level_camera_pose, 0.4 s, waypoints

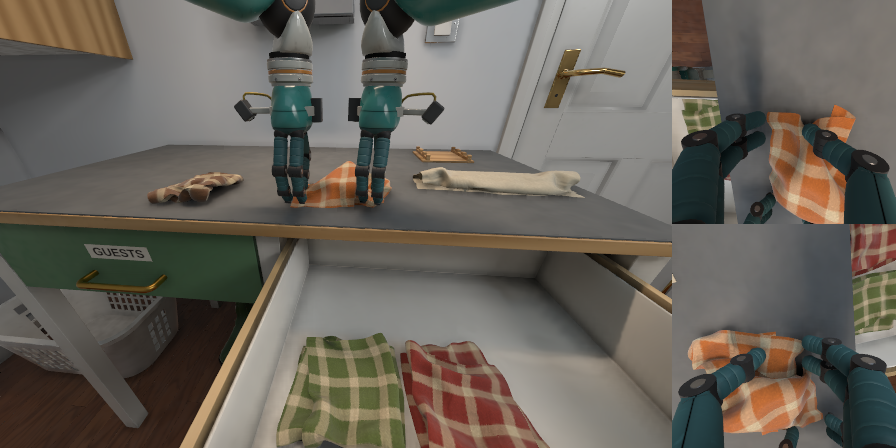R 62 134 376, -1 100 -1, -29 -1 -96, 36, tips 0 -27 145, 12 26 147, -12 26 147. L -62 134 380, 0 100 -1, 11 1 99, 37, tips 0 27 145, 12 -26 147, -12 -27 147. Base. Head 5 28. Camera 339, 0 47 88, 100 0 0
R516533344499600499471499404036t500500500i500500500m500500500 L485533345500600499511501599037t500500500i500500500m500500500 B500500500 E500500

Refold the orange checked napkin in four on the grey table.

R515536344499600499471499404036m500501500 L485536345500600499511501599037
